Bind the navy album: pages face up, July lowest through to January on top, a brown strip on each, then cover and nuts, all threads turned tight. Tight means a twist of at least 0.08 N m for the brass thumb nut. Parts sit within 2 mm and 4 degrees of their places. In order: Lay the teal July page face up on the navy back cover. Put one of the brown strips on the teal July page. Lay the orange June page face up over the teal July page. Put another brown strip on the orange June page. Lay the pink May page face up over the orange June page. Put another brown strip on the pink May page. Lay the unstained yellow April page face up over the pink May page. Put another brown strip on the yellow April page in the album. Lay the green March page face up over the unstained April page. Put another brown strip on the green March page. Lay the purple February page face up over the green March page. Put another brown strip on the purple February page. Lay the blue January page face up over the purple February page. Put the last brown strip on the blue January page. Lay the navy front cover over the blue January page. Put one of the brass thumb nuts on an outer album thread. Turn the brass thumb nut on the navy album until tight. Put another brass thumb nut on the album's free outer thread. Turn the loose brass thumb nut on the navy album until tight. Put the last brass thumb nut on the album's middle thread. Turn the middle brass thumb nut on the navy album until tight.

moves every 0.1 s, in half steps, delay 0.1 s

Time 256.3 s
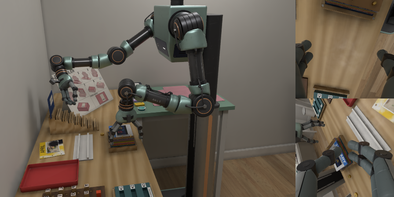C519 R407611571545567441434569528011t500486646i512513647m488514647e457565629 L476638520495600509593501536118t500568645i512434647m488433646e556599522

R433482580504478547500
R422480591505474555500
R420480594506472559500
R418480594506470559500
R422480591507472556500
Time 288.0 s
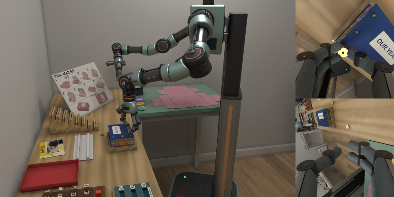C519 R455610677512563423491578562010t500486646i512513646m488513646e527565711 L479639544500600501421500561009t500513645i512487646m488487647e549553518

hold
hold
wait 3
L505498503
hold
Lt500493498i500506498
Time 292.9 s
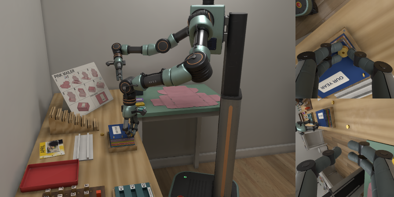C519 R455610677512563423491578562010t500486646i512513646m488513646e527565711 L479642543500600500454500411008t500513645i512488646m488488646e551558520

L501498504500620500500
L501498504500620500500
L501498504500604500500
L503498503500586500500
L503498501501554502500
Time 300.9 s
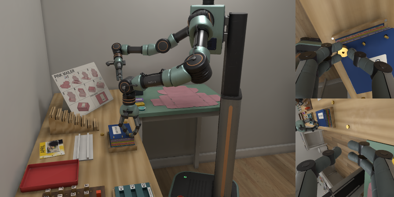C519 R455610677512563423491578562010t500486646i512513646m488513646e527565711 L479642544500600500402500519008t500513645i512488647m488487646e551559521

L504496501500450500500t500499500i500501500m500501500
L504494499500420500500t500501500i500499500m500499500
L504490499500396500500t500502500i500497500m500497500
L504490499500386500500t500503499i500496499m500496499
L504490499500386500500t500503500i500496500
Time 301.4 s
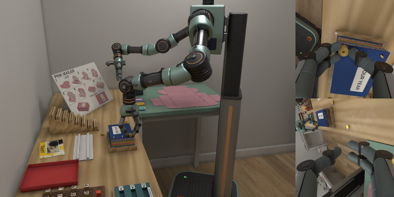C519 R455610677512563423491578562010t500486646i512513646m488513646e527565711 L479641543500600500409500458013t500515646i512486647m488485647e551558520

L504494501500382500500t500502500i500496500m500498500
L504496501500380500500t500502500i500497500
L504496501500382500500
L504496501500382500500
L504498501500384500500
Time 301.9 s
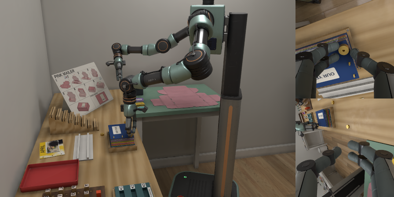C519 R455610677512563423491578562010t500486646i512513646m488513646e527565711 L479641543500600500492500400019t500518645i512482647m488482646e550555519

L504498501500384500500
L507498502500382500500
L505496503500384500500
L505496503500384500500
L503496503502380499500
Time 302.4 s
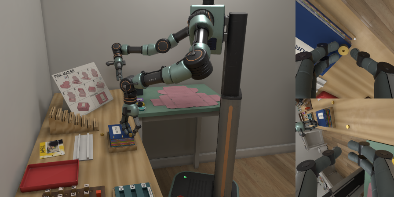C519 R455610677512563423491578562010t500486646i512513646m488513646e527565711 L480641543500600500581500442020t500519645i512482647m488482646e551555518

L503498503502376499500
L503498503500378500500
L503496503499376498500
L501496504500378500500
L501496502500378500500
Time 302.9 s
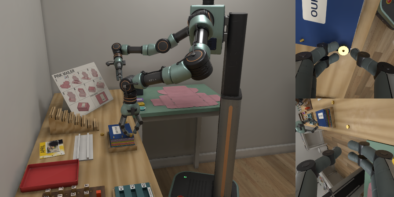C519 R455610677512563423491578562010t500486646i512513646m488513646e527565711 L480641544500600500589500546020t500519645i512482647m488482646e551555519

L503498501500378500500
L501496502500376500500
L501498502500378500500
L501496502500376500500
L502498499499376498500
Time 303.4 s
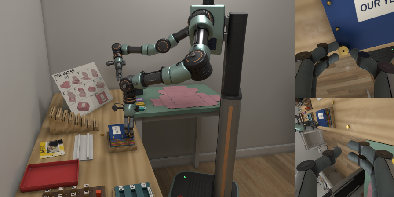C519 R455610677512563423491578562010t500486646i512513646m488513646e527565711 L479641544500600500501500600020t500519645i512482647m488482646e551556519

L500500500499378498500
L500506500500376500500
L502506499500402500500
L503502501500452500500
L503498501
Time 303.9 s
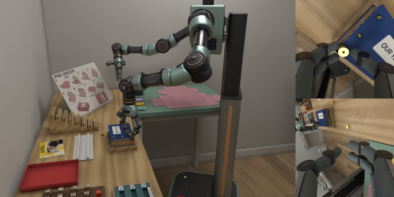C519 R455610677512563423491578562010t500486646i512513646m488513646e527565711 L479642544500600501418500558020t500519645i512482647m488482646e551559520

hold
hold
L504498501498518501500t500496500i500506500m500505500
L504498501498542501500
L505498503500576500500t500496500
L505498503500604500500t500496500i500506499m500505500
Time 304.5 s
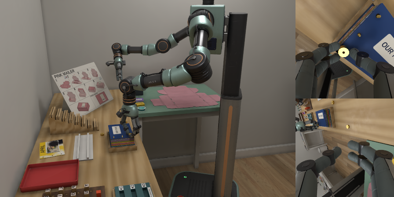C519 R455610677512563423491578562010t500486646i512513646m488513646e527565711 L479642544500600500422500563016t500517645i512484647m488484647e551559521

L505496503501616502500t500499500i500502499m500501500
L504496501501622502500t500493497i500506497m500505498
L504498501500620500500t500488495i500510496m500508496
L504498501500620500500t500487494m500509496
L504496501500618500500t500487494i500511496m500509496
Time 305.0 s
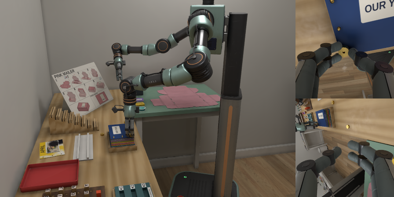C519 R455610677512563423491578562010t500486646i512513646m488513646e527565711 L479642544500600500517500599010t500514645i512487646m488488646e551558520

L506496498501620502500t500489495i500509496m500508497
L504496499501620502500t500488495i500511496m500509497
L504496499498622501500
L504496499498622501500
L504496499500620500500
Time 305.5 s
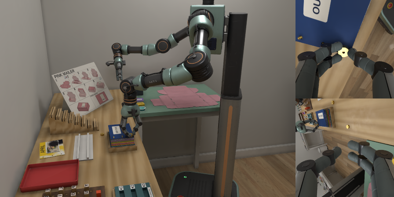C519 R455610677512563423491578562010t500486646i512513646m488513646e527565711 L480642544500600500594500534009t500514645i512488646m488488646e551558520

L503496497500618500500
L501496497500620500500t500490495i500509496m500508496
L502496499500620500500t500488495i500511496m500509496
L502496499500620500500
L502496499501620502500
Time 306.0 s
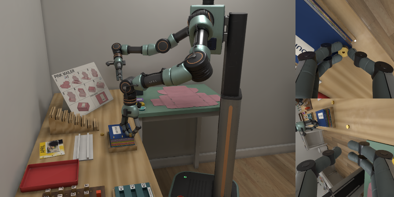C519 R455610677512563423491578562010t500486646i512513646m488513646e527565711 L480642543500600500575500434009t500514645i512488647m488488646e551557520

L500496500501620502500
L500496500498618501500
L501496502498618501500
L501496502500622500500
L501496502500620500500
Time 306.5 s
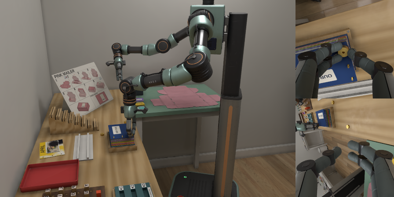C519 R455610677512563423491578562010t500486646i512513646m488513646e527565711 L479642543500600500478500402008t500513645i512488647m488488646e551558520

L501496502501620502500t500489495i500510496m500508497
L503496501501620502500
L503496501500620500500t500492497i500508497m500506498
L503496503500612500500
L503496503500592500500
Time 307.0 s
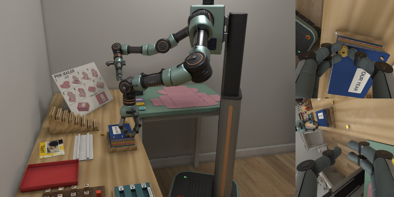C519 R455610677512563423491578562010t500486646i512513646m488513646e527565711 L479642544500600500407500463009t500514645i512488647m488488646e551559520

L503496501501560502500t500492497
Li500507497
L503496501498506501500
hold
hold
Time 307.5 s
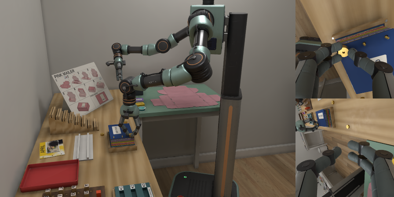C519 R455610677512563423491578562010t500486646i512513646m488513646e527565711 L479642544500600500402500518009t500514645i512488647m488488646e551559520

L502496499500476500500t500493497i500507497m500505498
L502496499500450500500t500497499i500503499m500502499
L502494499500420500500t500501500i500499500m500499500
L503490497500398500500t500502500i500498500m500498500
L504488499500386500500t500504500i500496500m500498500
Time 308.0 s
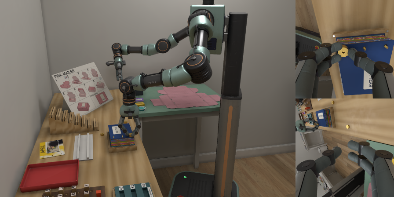C519 R455610677512563423491578562010t500486646i512513646m488513646e527565711 L479642544500600500401500486010t500514645i512487647m488486647e551559521

L504490499500386500500t500504500i500496500m500498500
L504494501500382500500t500502500
L504496501500380500500t500501500i500497500m500498500
L504496501500382500500
L506496500500380500500t500501500i500499500
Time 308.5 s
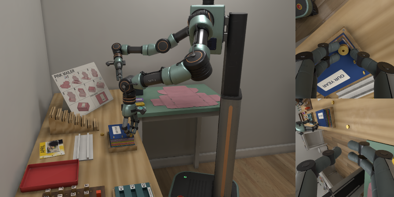C519 R455610677512563423491578562010t500486646i512513646m488513646e527565711 L479641543500600500461500408018t500518645i512483647m488484647e550556519

L506498500500384500500m500499500
L506498500500384500500
L505498503500384500500
L505496503500386500500
L503496503500382500500
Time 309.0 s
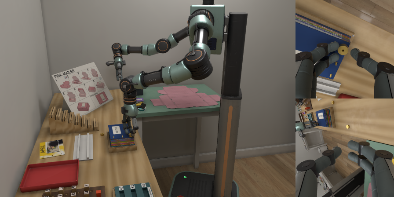C519 R455610677512563423491578562010t500486646i512513646m488513646e527565711 L480641543500600500560500420020t500519645i512482647m488482647e551555519

L503496503500380500500
L503498503500380500500
L503498503500376500500
L503498503500380500500
L503496503500380500500
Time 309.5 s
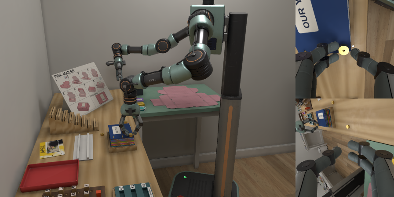C519 R455610677512563423491578562010t500486646i512513646m488513646e527565711 L480641544500600500599500515020t500519645i512482647m488482647e551556519

L501496502500380500500
L501496502500378500500
L501498502500378500500
L501498502500378500500
L501498502500378500500
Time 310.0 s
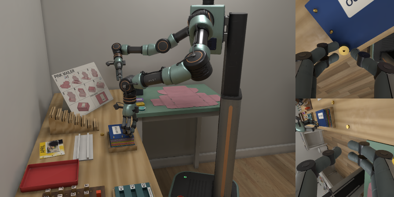C519 R455610677512563423491578562010t500486646i512513646m488513646e527565711 L479641544500600500543500590020t500519645i512482647m488482647e551556519

L503496501500380500500
L502500499500378500500
L500506500500378500500
L500506500500406500500
L503502501500452500500
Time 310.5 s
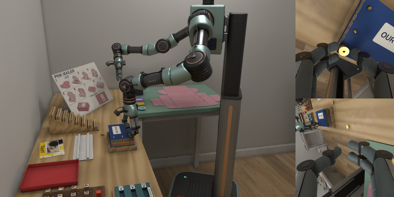C519 R455610677512563423491578562010t500486646i512513646m488513646e527565711 L479642544500600500431500573020t500519645i512482647m488482647e551558520

hold
hold
hold
L503496501500520500500t500496500i500505500m500505500
L503496501500544500500
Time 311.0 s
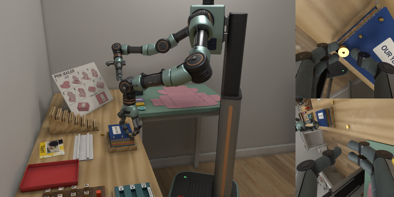C519 R455610677512563423491578562010t500486646i512513646m488513646e527565711 L479642544500600500417500556020t500519645i512482647m488482647e551559520

L503496501500576500500t500496500i500505500m500505500
L505496503498602501500t500496500i500506500
L505498503499616503500t500501500i500501499m500501499
L504498501501618502500t500495498i500504498m500505498
L504498501500622500500t500491496i500507497m500508497
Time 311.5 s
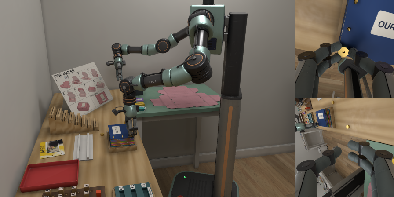C519 R455610677512563423491578562010t500486646i512513646m488513646e527565711 L479642544500600500473500596012t500515646i512487647m488486647e551559520

L504496501500620500500t500486494i500511496m500511496
L504496501500620500500
L504496499500620500500
L504496499501622502500
L504496499501620502500t500489496i500509497m500508497
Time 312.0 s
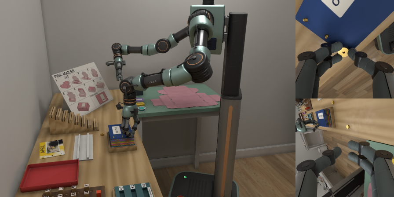C519 R455610677512563423491578562010t500486646i512513646m488513646e527565711 L479642544500600500572500569009t500514645i512488646m488488646e551558520

L504496499500620500500i500508497
L504496499500620500500t500488495i500509496m500509497
L503498497501618502500i500510496
L501498497501618502500
L501496497498620501500m500509496
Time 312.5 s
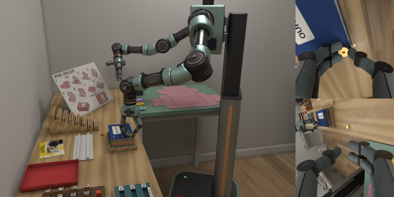C519 R455610677512563423491578562010t500486646i512513646m488513646e527565711 L480642544500600501595500470009t500514645i512488646m488488646e551557519

L502496499498622501500
L502498499500622500500
L500498500500620500500
L500496500501622502500
L500496500501620502500
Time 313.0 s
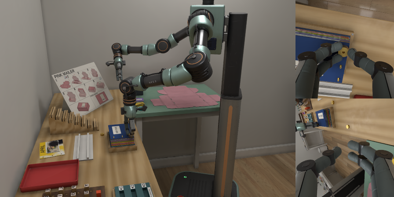C519 R455610677512563423491578562010t500486646i512513646m488513646e527565711 L479642543501600500520500402008t500514645i512488646m488488646e551558520

L500496500500618500500
L501498502500620500500t500492497i500507497m500506498
L501498502501620502500t500490496i500509496m500508497
L501496502501620502500t500489495i500510496m500509497
L503496501499618503500t500488495i500511496
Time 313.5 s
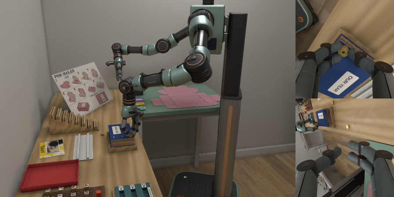C519 R455610677512563423491578562010t500486646i512513646m488513646e527565711 L479642543500600501424501435009t500514645i512487646m488488646e551559520

L503498501498608501500t500489495i500510496
L503498501500594500500
L503496501500562500500t500488495i500510496m500510496
L503496501500526500500t500492497i500508497m500507497
L503498501500506500500t500491496
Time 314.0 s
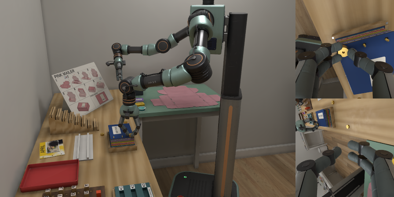C519 R455610677512563423491578562010t500486646i512513646m488513646e527565711 L479642544500600500401500516008t500513645i512488646m488488647e551559521

hold
Lt500492497i500507497
L502496499500498500500t500493498i500506498m500506498
L502496499500480500500t500497499i500503499m500502499
L502498499498458501500t500501500i500499500m500499500
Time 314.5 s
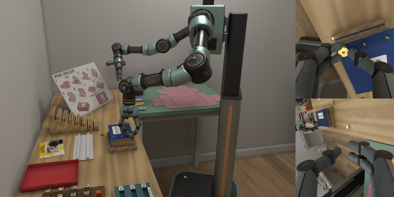C519 R455610677512563423491578562010t500486646i512513646m488513646e527565711 L479642544500600501401500517009t500514645i512488646m488488647e551559521

L504494499498428501500t500502500i500498500m500498500
L504490499500402500500t500503500i500496500m500498500
L504490499500388500500t500503500m500498500
L502492499500382500500
L504492501500382500500t500501500
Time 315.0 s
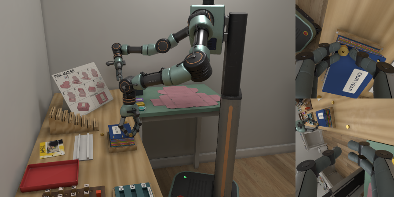C519 R455610677512563423491578562010t500486646i512513646m488513646e527565711 L479641543500600500412500452015t500517645i512485647m488484647e551557520

L504494501500380500500i500498500m500498500
L504496501500378500500t500501500
L506498500500382500500
L506498500500384500500
L504498501500386500500
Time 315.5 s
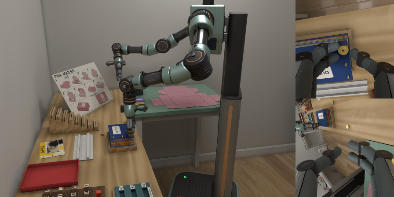C519 R455610677512563423491578562010t500486646i512513646m488513646e527565711 L479641543500600500499500400019t500518645i512482647m488482647e551556519

L505496503500384500500
L505496503500384500500
L505496503500384500500
L503498503500380500500
L503498503500378500500
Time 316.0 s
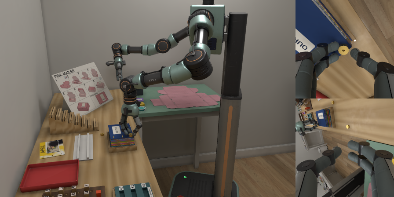C519 R455610677512563423491578562010t500486646i512513646m488513646e527565711 L480641543500600500591500458020t500519645i512482647m488482647e551555519

L503496503500380500500
L503496503500376500500
L503496503500378500500
L501498502500380500500
L501498502500376500500
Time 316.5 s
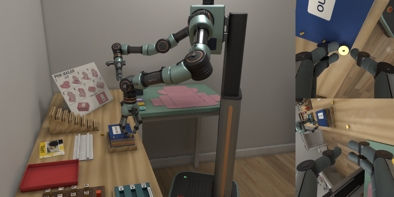C519 R455610677512563423491578562010t500486646i512513646m488513646e527565711 L480641544500600500580500560020t500519645i512482647m488482647e551556519

L501498502500376500500
L501496502500380500500
L501496502500380500500
L501498502500378500500
L502500499500380500500
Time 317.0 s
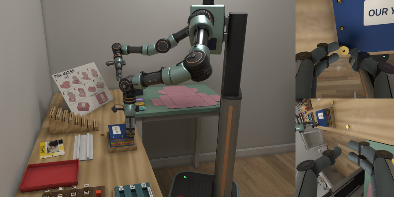C519 R455610677512563423491578562010t500486646i512513646m488513646e527565711 L479641544500600500483500599020t500519645i512482647m488482647e551557519

L502504499500378500500
L502506499500394500500
L501504502500440500500
L503500501500480500500
hold
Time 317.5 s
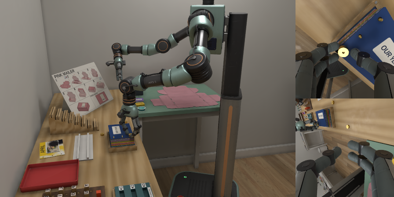C519 R455610677512563423491578562010t500486646i512513646m488513646e527565711 L478642544500600501417500556020t500519645i512482647m488482647e551559521

hold
L503496501498520501500t500496500i500505500m500506499
L504496501498544501500
L504496501500576500500t500496500i500505500m500506500
L504496501500602500500t500496500i500505500m500505500
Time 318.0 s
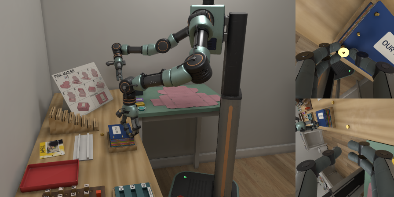C519 R455610677512563423491578562010t500486646i512513646m488513646e527565711 L479642544500600500430500571013t500516645i512486647m488486646e551559521

L504498501500618500500t500501500i500505500m500499500
L504498501500620500500t500498499i500502499m500502499
L504498501500618500500t500490496i500507497m500508497
L505498503500622500500t500482493i500511495m500514495
L506498500501618502500t500478490i500515493m500516493
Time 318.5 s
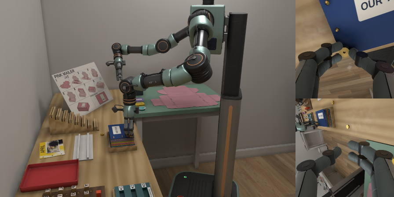C519 R455610677512563423491578562010t500486646i512513646m488513646e527565711 L479642544500600500526500597009t500515645i512488646m488488646e551559521

L506496500501620502500t500482491i500513494m500514494
L506496498500620500500t500481490i500515493m500516493
L503498497500618500500
L503498497500604500500t500484493i500514494m500514494
L504502499500574500500t500489495i500511495
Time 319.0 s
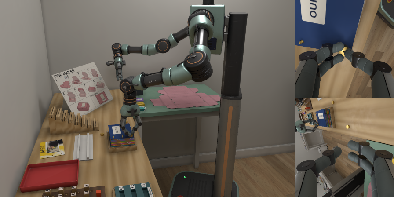C519 R456610677512563423491578562010t500486646i512513646m488513646e527565711 L480642544500600500597500525000t500508642i512491645m488491646e551557520

L504502499500552500500i500512495
L504502499500542500500t500488494m500513494
L504502499500540500500t500487494i500513494
L504502499498540501500
L504502499498542501500
